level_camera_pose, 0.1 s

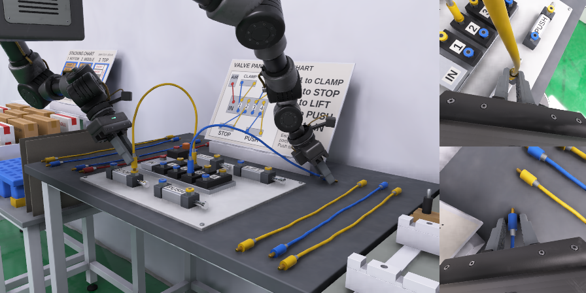R 293 336 1069, 56 82 10, 18 -1 -98, 27. L -223 273 1015, 57 78 -24, -38 0 -92, 14. Camera 345, 0 23 97, 100 -1 0
R573584517556582510518499402027 L444568504557578476462500408014

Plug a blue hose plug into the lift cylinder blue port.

R573584517556582510518499402002 L444571504557579476461500408000
